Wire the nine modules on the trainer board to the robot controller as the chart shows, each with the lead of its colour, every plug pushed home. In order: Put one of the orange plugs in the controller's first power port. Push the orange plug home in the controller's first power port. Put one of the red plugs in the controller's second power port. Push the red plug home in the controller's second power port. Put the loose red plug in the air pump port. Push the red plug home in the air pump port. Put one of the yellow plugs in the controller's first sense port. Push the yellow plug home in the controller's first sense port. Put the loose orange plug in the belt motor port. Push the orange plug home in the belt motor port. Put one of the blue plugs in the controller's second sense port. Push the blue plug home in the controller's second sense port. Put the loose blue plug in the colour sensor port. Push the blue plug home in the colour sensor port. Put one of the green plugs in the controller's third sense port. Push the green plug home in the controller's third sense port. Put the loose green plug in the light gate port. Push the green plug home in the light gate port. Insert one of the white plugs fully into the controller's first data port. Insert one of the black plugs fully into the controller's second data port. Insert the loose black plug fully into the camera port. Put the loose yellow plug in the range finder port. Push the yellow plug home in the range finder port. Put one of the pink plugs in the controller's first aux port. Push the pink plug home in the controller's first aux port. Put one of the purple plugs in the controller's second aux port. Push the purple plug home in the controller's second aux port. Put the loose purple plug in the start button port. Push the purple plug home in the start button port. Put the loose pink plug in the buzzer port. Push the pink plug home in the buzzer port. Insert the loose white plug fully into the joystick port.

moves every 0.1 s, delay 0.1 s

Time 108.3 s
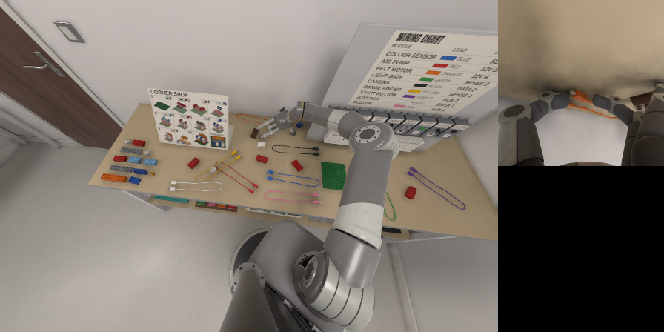C562 R539704432464584541417491445036t500470656i530625657m500529660r470624658e589599321 E538562

Rt500498503
Rt500497503
Rt500497504
Rt500496504
Rt500502503m500496500
R498503500t500503502m500495500
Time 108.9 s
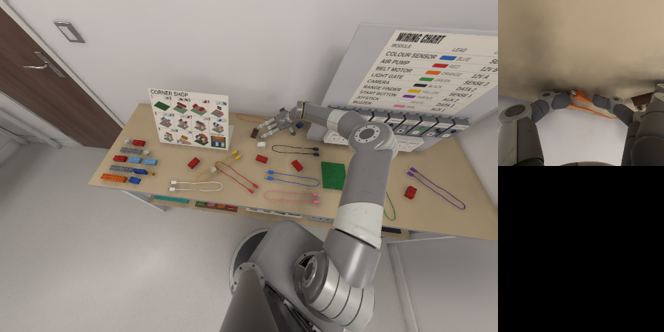C562 R539704432465584541417492445035t500471656i530625657m500529660r470624658e588599321 E538562

R498502500m500495500
Rt500503501m500495500
Rm500495500
Rt500502501m500495500
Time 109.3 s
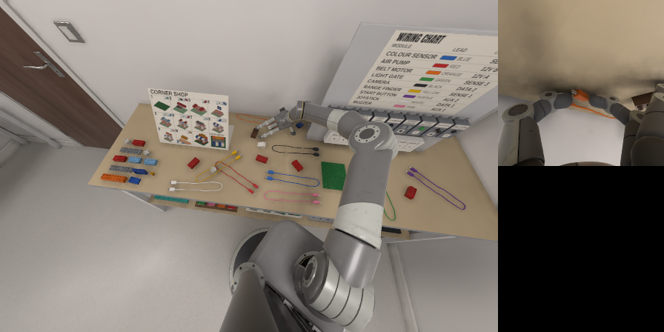C562 R539704432465584541417492445025t500474657i530625657m500523660r470624658e588599321 E538562

Rt500503500m500495500
Rt500503500m500495500
Rt500504500m500495500
R499500499m500495500
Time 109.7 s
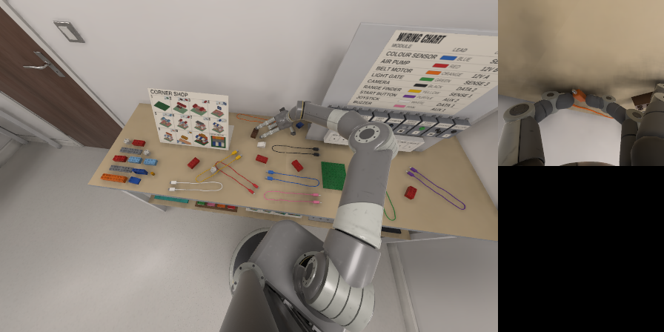C562 R539704432465584541417492445017t500477657i530625657m500517660r470624658e588599321 E538562

R499497499t500504501m500501500
R499492499t500504498i500498502m500491495r500499501
R500487499t500508495i500494505m500483490r500495504
R500484500t500507496i500491507m500486493r500490508
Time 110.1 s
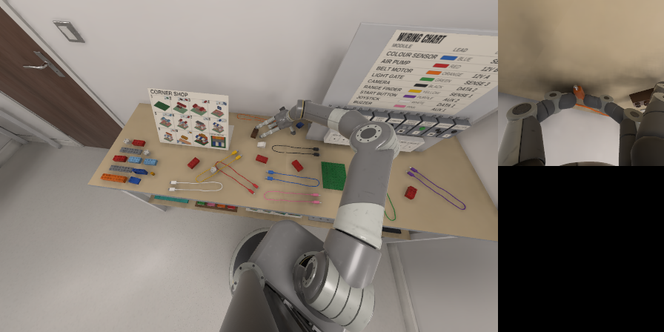C562 R539702432464584540417491445007t500481657i530624658m500511658r470624658e589598320 E538562

R500483500t500507498i500492506m500491497
R501483500t500507498i500492506m500492498r500492506
R501485500t500502503i500508493m500503506r500509493
Rt500503502i500510492
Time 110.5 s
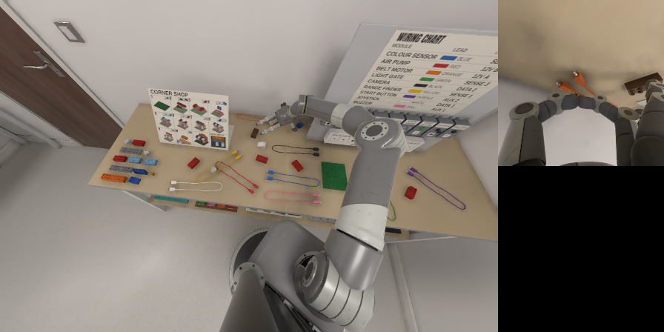C562 R539695432464584540417491445000t500485656i530614665m500504656r470614666e589593319 E538562

Rt500505501
R500500500t500506500m500501501
Rt500503498i500498502m500497498r500501499
R500501499t500501498i500496503m500497498
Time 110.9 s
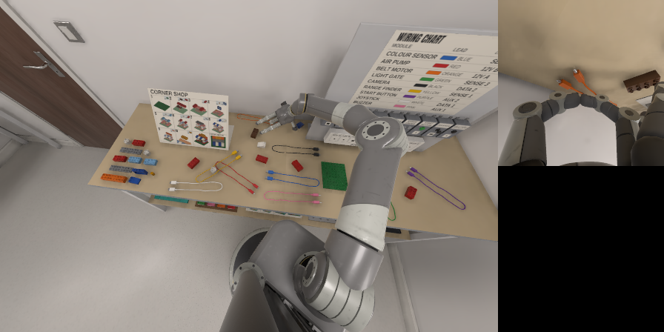C562 R539693432464584540417491445000t500488659i530625657m500508660r470622659e589592318 E538562

R501505498t500497498i500497502m500502499
R502510497499499499500t500492500i500501499m500511500r500503497
R502514497498499498500t500489501i500504497m500515501r500504496
R501517497499499498500t500491500
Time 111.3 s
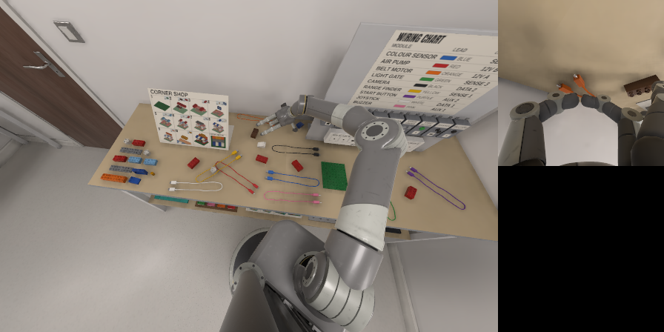C562 R539696431465585539417491444007t500483658i530623659m500513659r470621660e589593319 E538562

R500517498499499499500r500505496
R499514500499499499500r500503497
R499509502
R498506502r500501499
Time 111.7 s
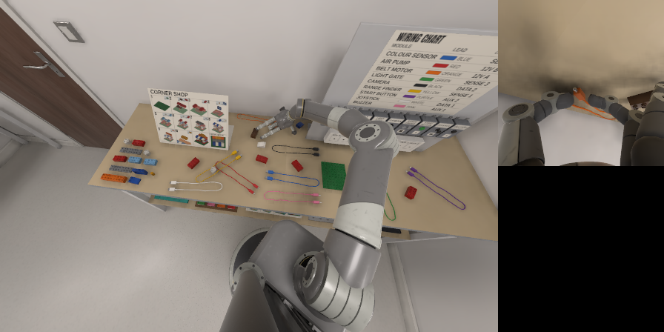C562 R539703430466586537418492443023t500476658i530625657m500522660r470624658e588597320 E538562

R499504502
hold
hold
Rt500501502m500498500
Rt500504501m500495499
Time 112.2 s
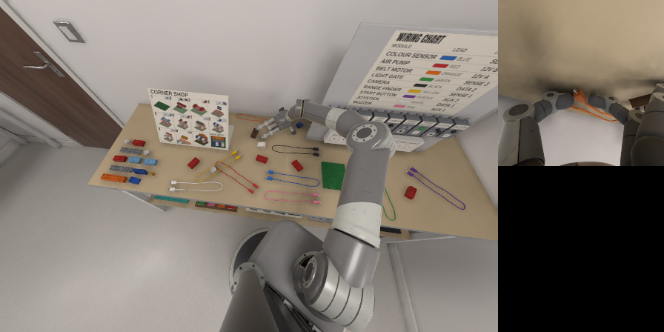C562 R539704431466586537418492443022t500476657i530625657m500522660r470625657e587599321 E538562

Rm500495500
Rt500504501m500495500
Rm500495500
Rt500499500m500498499
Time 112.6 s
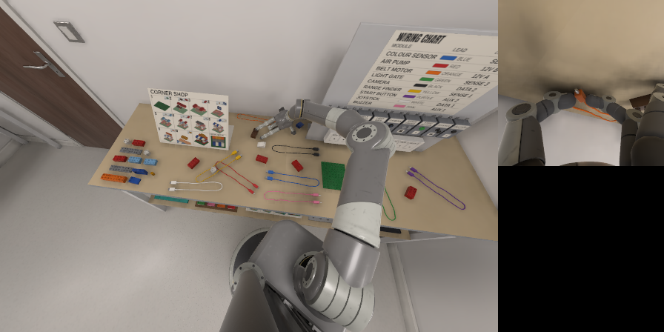C562 R539704431466586537418492443014t500480657i530625657m500517660r470625657e587599321 E538562

Rt500505497i500497502m500489493r500495504
Rt500511493i500494505m500480487r500493506
Rt500515492i500493506m500477485r500493506
Ri500493506m500479487r500492506
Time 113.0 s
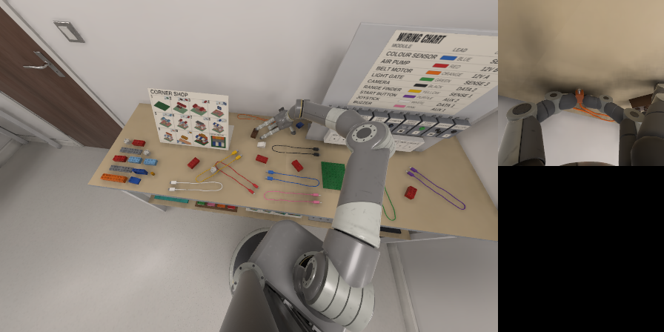C562 R539704431466586537418492443008t500482656i530624658m500512658r470621660e587599321 E538562

Rt500516492i500492506m500477487r500492506
Ri500492506r500492506
Rt500516491i500492506m500476485r500492505
Ri500492506r500492505
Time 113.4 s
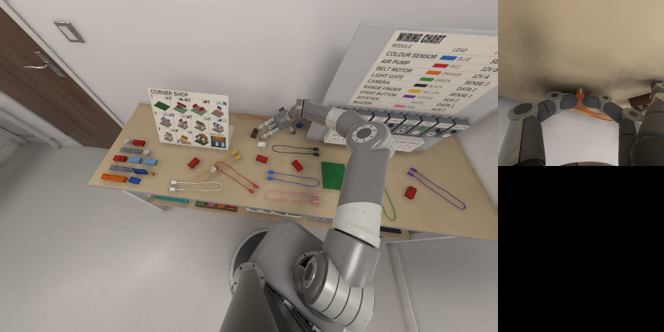C562 R539704431465586537418491443006t500483657i530621660m500512659r470613666e587599321 E538562

Rr500492505
Ri500492506r500492505
hold
R502501501i500492506r500492505
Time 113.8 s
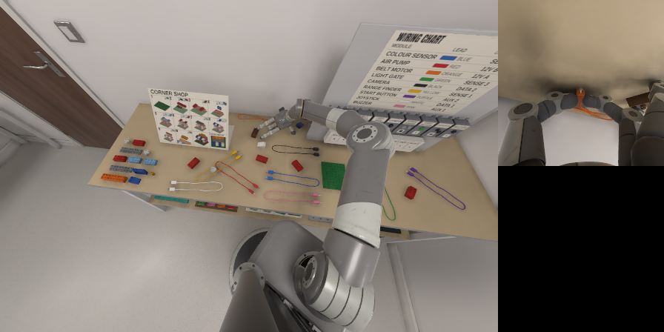C562 R539704431464586536418490443006t500483657i530619662m500512659r470609669e587599321 E538562

R502499501
R502495501t500516490i500492506r500492505
R501491501i500492505
R501486500i500492505r500496502
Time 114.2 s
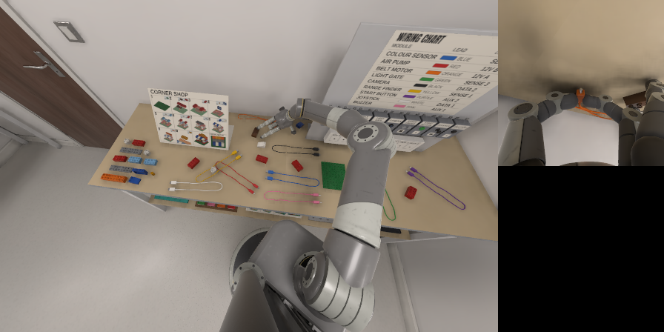C562 R539703431465586536418490443006t500483657i530614666m500512659r470604672e587598321 E538562

R500483500t500514491i500492505m500478487
R500482500t500511494i500492505m500483491r500497501
R500484500t500507496i500492505m500489495r500495502
R500490500i500492504
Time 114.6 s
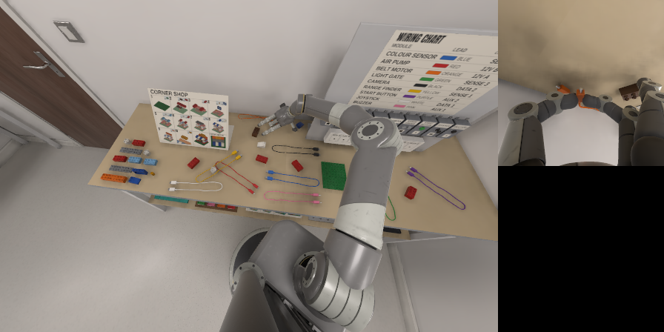C562 R539696431466586537418492443006t500483657i530603672m500512659r470599675e587593320 E538562

R500496500i500495502r500497501
Rr500498501
Rt500509496i500498501m500488494r500499500
Ri500504498r500504498
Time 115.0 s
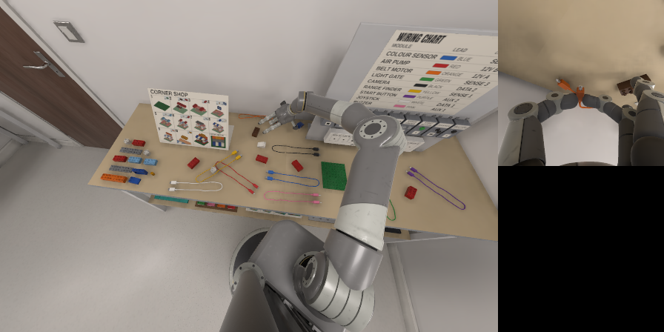C562 R539693431466586537418492443006t500483657i530596676m500512660r470594677e587591319 E538562

Ri500516491r500516491
Ri500516491r500516491
Rt500508495i500516490r500516490
Ri500515489r500515489
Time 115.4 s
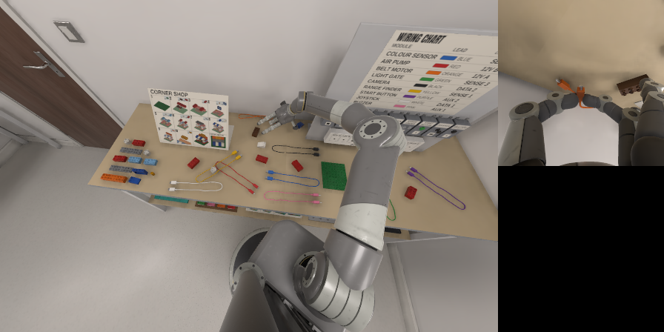C562 R539693431466586537418492443006t500484658i530610668m500513660r470608669e587592319 E538562

Ri500514489r500513490
Ri500510492r500509493
Rr500506496
Rr500504497
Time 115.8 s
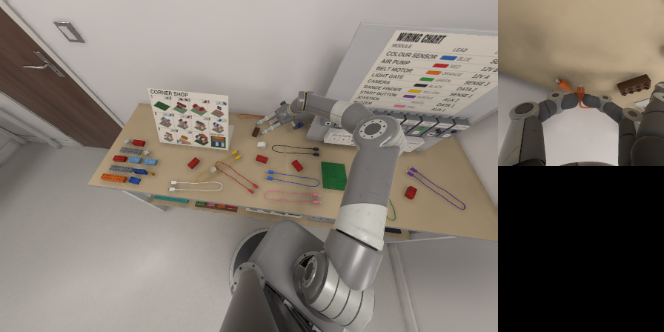C562 R539693431466586537418492443006t500484658i530625657m500513660r470624657e587592319 E538562

hold
hold
R500494500
R500488498
R499484491
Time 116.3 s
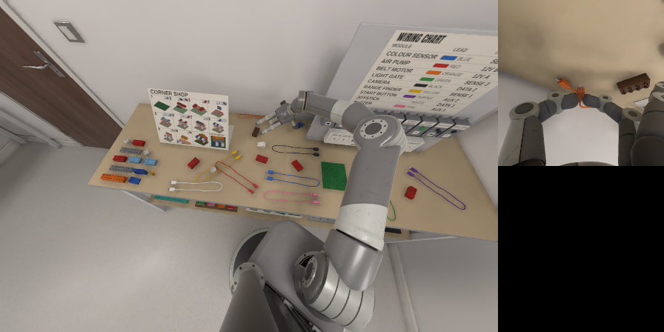C562 R539692431466586537418492443006t500484658i530625657m500513660r470626656e587591319 E538562

R499482482500499500500
R499484470500497500500
R498490460500495500500
R499501459499492501500
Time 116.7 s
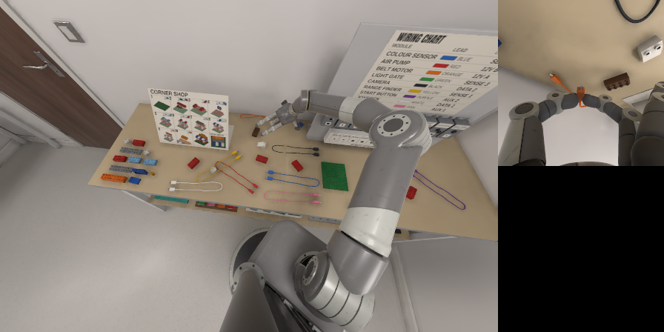C562 R539685421465586537420493441006t500484658i530625657m500513660r470626656e591581314 E538562

R501512464499489501500
R504522476499489500500
R503527487499490500500
R502529494
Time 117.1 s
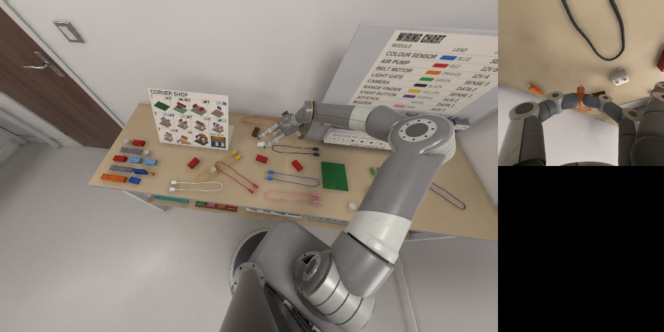C562 R539691407460586531429492430006t500484658i530625657m500513660r470626656e599579308 E538562

R501527498500498501500
R500521499
R500515499
R500509500
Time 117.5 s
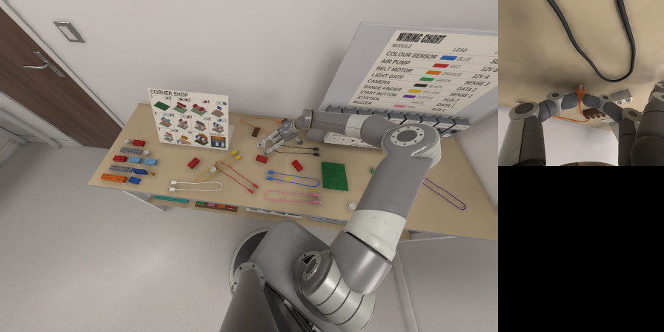C562 R539702406458586529432492427006t500484658i530625657m500513660r470626656e602588310 E538562

R500505500
hold
hold
Rt500504498m500493497
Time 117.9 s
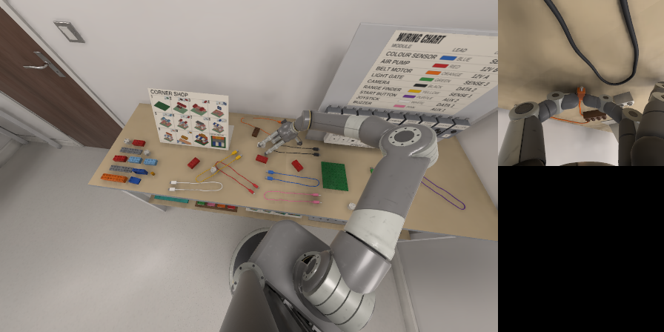C562 R539703407458586529432492427006t500484657i530625657m500513661r470626656e602590311 E538562

Rt500500501i500501500m500499500
Rt500498500m500501500
Rt500497500m500503500
Rt500495500i500499501m500504500
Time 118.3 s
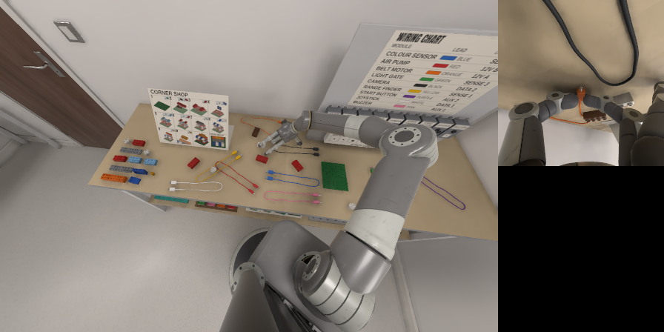C562 R539703406458586529432492427008t500483657i530624657m500514660r470626656e602590311 E538562

Rt500492501m500508500
Rt500493500i500501500m500508499r500499501
Rt500496501m500505500
Rm500501500r500499501
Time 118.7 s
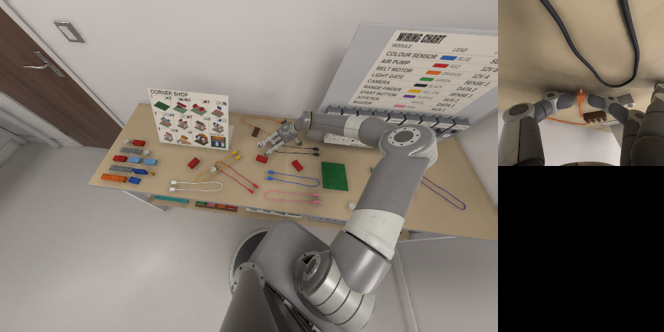C562 R539704406458586529432492427023t500476657i530625657m500522660r470626656e602590311 E538562

hold
R501497499
R502492498
R503482497
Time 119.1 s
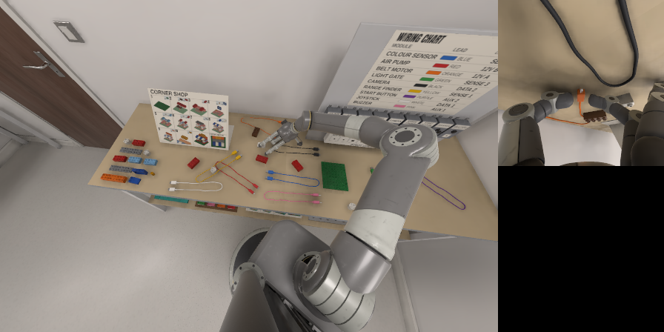C562 R540703406458586529432492427024t500475658i530624658m500522660r470625657e602590310 E538562

R504472496
R506467494
R507465494
R505470495
